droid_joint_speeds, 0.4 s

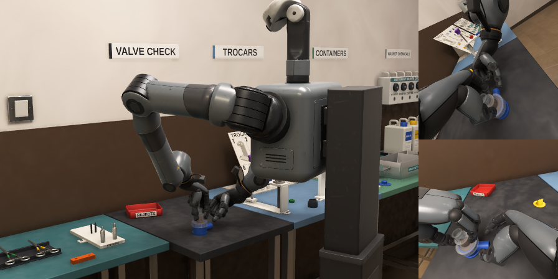R joints -14 56 -20 120 -145 34 -98, 428 -148 43, 17 71 -69, 88 -42 -21, 19, tips 17 22 123, 26 71 125, 6 44 75, -13 40 66. L joints 97 32 -127 101 10 3 81, 442 -92 66, 0 0 -100, -8 100 0, 25, tips 17 -27 123, 25 -68 124, 6 -68 124, -14 -43 56. Torso joints 760. Base. Camera -494 1283 574, 54 -83 -15, -84 -54 -1

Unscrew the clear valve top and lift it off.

[0.04, -0.08, -0.11, -0.15, -0.08, -0.10, -0.04, 0.83, 0.000, 0.013, 0.000, -0.001, -0.013, 0.000, 0.000, 0.000, 0.000, 0.000, 0.000, 0.000, 0.00, 0.00, 0.00, 0.00, 0.00, 0.00, 0.00, 0.90, 0.000, 0.000, 0.000, 0.000, 0.000, 0.000, 0.000, 0.000, 0.000, 0.000, 0.000, 0.000, 0.000, 0.000, 0.000, 0.000]
